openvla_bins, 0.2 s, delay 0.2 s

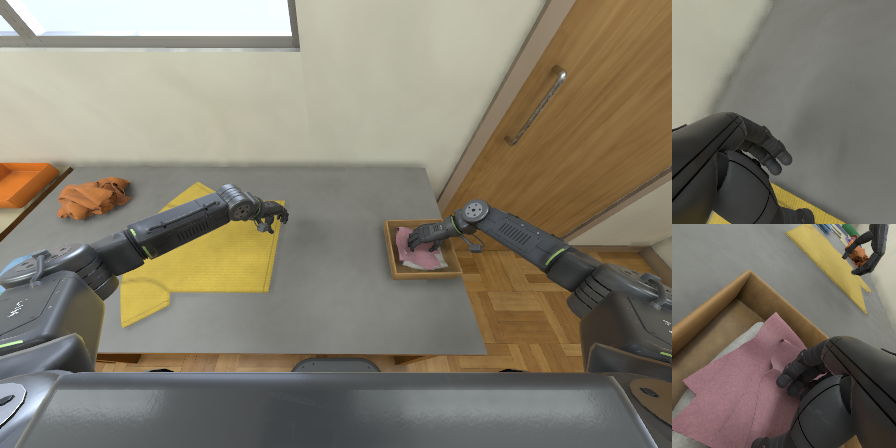R 280 81 730, -1 58 81, -100 -8 4, 47, tips 12 9 104, 18 68 105, 4 69 105, -11 69 102, -24 71 92. L -188 6 722, -5 63 77, -57 62 -54, 40, tips 12 -13 104, 18 -66 105, 3 -66 105, -11 -65 102, -23 -67 92. Base. Head 0 54. Camera 1445, 0 -58 -82

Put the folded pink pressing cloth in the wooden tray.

128 129 128 128 127 129 130 128 132 128 128 127 128 128 127 128 128 125 128 129 125 128 128 128 128 128 128 128 127 128 128 128 128 128 128 128 128 128 128 128 128 128 128 128 128 128 128 128 128
